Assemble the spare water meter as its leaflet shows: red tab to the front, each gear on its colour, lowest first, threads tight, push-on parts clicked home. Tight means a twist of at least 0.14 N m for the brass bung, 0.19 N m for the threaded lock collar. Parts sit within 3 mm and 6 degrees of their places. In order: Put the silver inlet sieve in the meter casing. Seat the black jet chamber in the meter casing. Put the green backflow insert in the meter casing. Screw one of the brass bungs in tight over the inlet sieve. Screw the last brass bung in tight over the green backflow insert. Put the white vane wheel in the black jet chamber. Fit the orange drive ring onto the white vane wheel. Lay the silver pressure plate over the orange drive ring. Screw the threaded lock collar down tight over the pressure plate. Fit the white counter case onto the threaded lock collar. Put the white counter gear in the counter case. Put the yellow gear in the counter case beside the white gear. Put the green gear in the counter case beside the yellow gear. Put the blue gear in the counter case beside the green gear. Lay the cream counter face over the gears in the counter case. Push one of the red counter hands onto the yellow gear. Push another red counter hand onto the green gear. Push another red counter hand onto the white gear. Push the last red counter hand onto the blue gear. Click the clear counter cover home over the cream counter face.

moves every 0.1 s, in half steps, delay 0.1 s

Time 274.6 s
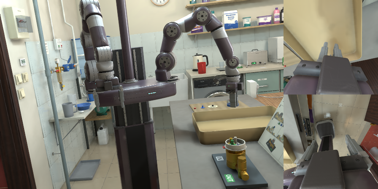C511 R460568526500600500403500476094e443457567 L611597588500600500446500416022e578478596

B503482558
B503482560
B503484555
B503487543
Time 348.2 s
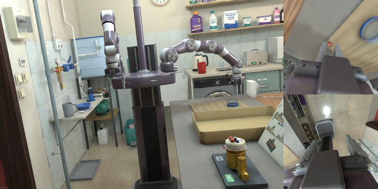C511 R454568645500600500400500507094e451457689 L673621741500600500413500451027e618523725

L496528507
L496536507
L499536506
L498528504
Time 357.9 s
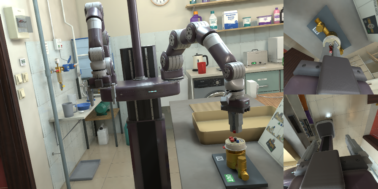C511 R448568553500600500400500506094e445457597 L580596491500600500561500421014e561497545

hold
hold
hold
L500498504
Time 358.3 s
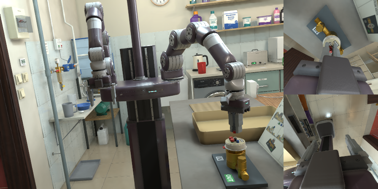C511 R448568552500600500400500506094e445457597 L580596491500600500561500421014e561497545

hold
L501496503
hold
L499498502
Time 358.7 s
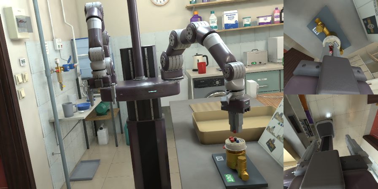C511 R448568552500600500400500506094e445457597 L580596491500600500561500421014e562497545

hold
L498502504504498500500
L500508504508498497500
L500512504505500498500
L499510502
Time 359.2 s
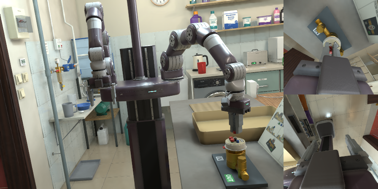C511 R448568552500600500400500506094e445457597 L580597491501600503561502421014e562499543

L499510502
L499508502500500500500
L498506504
L498504504
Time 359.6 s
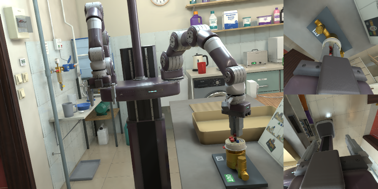C511 R448568552500600500400500506094e445457597 L580600491500600504561503421014e562501543

L499504502
L499504502
hold
hold
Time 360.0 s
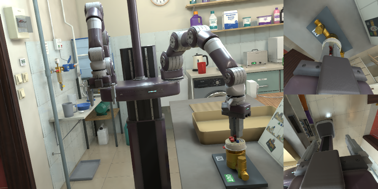C511 R448568552500600500400500506094e445457597 L580601491500600503561502421014e562501543

hold
L501498503
L501496503
L499496502
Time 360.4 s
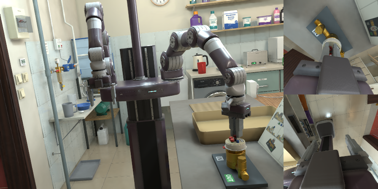C511 R448568552500600500400500506094e445457597 L580600491500600504561503421014e562501543

hold
L498498504
hold
L499502502
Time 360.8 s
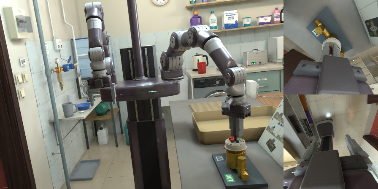C511 R448568552500600500400500506094e445457597 L580600492500600504561503421014e562501543

L499504502
hold
hold
L499490502
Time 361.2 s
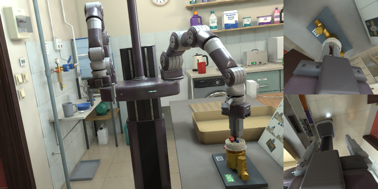C511 R448568553500600500400500506094e445457597 L580600492500600504561503421014e562502543

L499478502
L499474502
L498480504
hold
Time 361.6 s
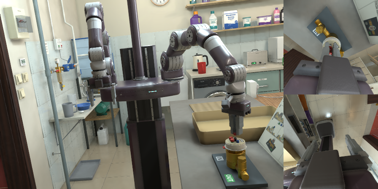C511 R448568552500600500400500506094e445457597 L580597491501600504561503421014e562499544

L498496504
hold
hold
hold
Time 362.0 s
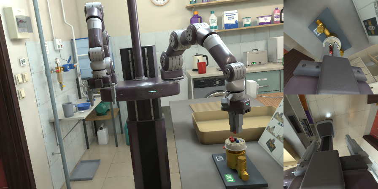C511 R448568552500600500400500506094e445457597 L580596492500600504561503421014e561499544

L499502502
L499506502
L497510501
L497510501
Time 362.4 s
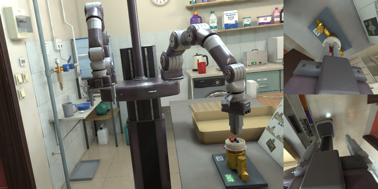C511 R448568552500600500400500506094e445457597 L580598491500600504561503421014e562500543

L499508502
L498506504
L498504504
L499504502
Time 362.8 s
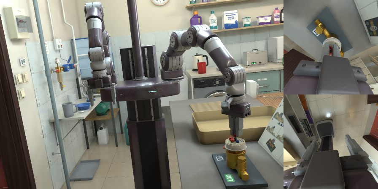C511 R448568552500600500400500506094e445457597 L580600492500600504561503421014e562501543

L499504502
L499504502
hold
hold
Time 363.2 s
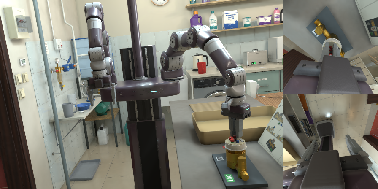C511 R448568552500600500400500506094e445457597 L580601491500600504561503421014e562502543

hold
L499504502
L499510502
L499510502
L498512504
